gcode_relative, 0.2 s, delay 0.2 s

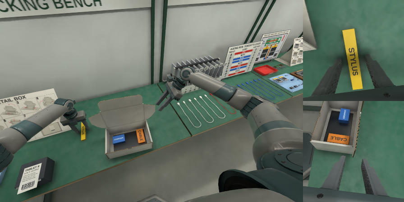R 599 -248 192, 4 57 -82, 100 -9 -2, 39. L 715 266 15, 0 0 -100, 2 -100 0, 57. Base. Camera 132 -28 772, 65 -24 -72, -34 -94 0

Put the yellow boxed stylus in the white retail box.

T2 G91 G1 X0.0 Y0.0 Z0.0 A0.0 B0.0 C0.0 S7.7
